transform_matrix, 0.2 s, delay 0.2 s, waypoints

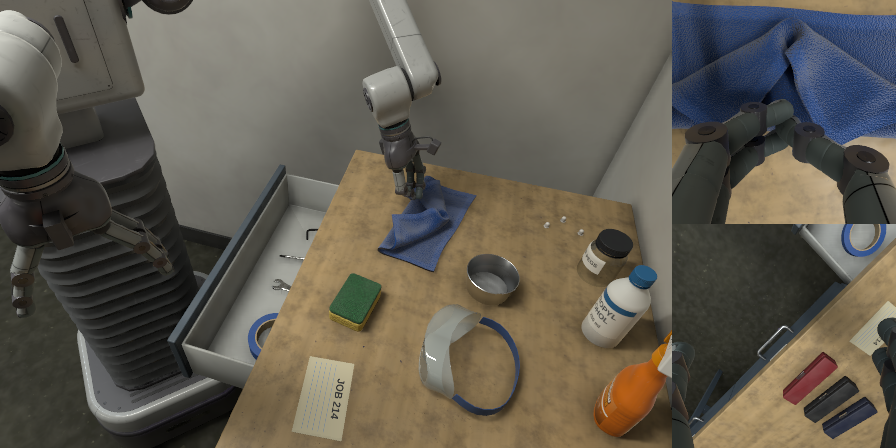R 564 30 460, 0 0 -100, 0 100 0, 126, tips 0 -75 146, 12 74 147, -12 74 147. L 396 615 226, 26 23 -94, 54 -84 -6, 0, tips 0 3 143, 12 -2 146, -12 -3 145. Camera 979 111 890, -62 34 -71, 46 89 2
right matrix: -1.000 0.001 -0.002 0.564 0.001 1.000 0.004 0.030 0.002 0.004 -1.000 0.460; gripper: 0.126; thumb: 0.000 -0.075 0.146; index: 0.012 0.074 0.147; middle: -0.012 0.074 0.147
left matrix: 0.799 0.543 0.259 0.396 0.494 -0.838 0.232 0.615 0.342 -0.058 -0.938 0.226; gripper: 0.000; thumb: 0.000 0.003 0.143; index: 0.012 -0.002 0.146; middle: -0.012 -0.003 0.145

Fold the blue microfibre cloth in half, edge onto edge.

right matrix: -1.000 0.000 -0.001 0.564 0.000 1.000 -0.001 0.031 0.001 -0.001 -1.000 0.460
left matrix: 0.801 0.539 0.262 0.412 0.492 -0.841 0.226 0.625 0.342 -0.052 -0.938 0.199; thumb: 0.000 0.005 0.144; index: 0.012 -0.002 0.145; middle: -0.012 -0.005 0.145
